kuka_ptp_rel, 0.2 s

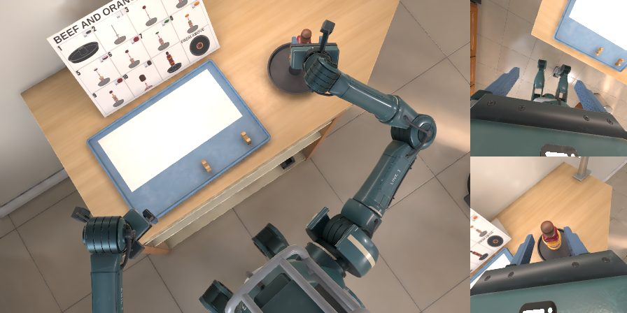R joints 137 80 -105 105 -119 98 59, 452 -530 1089, 52 -53 -67, -71 -71 1, 59. L joints 156 20 -125 78 -32 101 -135, 399 120 1166, 0 0 -100, 0 -100 0, 110. Torso joints 259. Base. Camera 210 3 2153, 15 -17 -97, -73 -69 0

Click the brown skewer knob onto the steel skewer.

R: PTP_REL {A1 1.58, A2 0.70, A3 2.30, A4 5.89, A5 1.95, A6 5.48, A7 2.97}
L: PTP_REL {A1 -0.03, A2 -0.05, A3 0.00, A4 -0.05, A5 0.00, A6 0.01, A7 0.00}
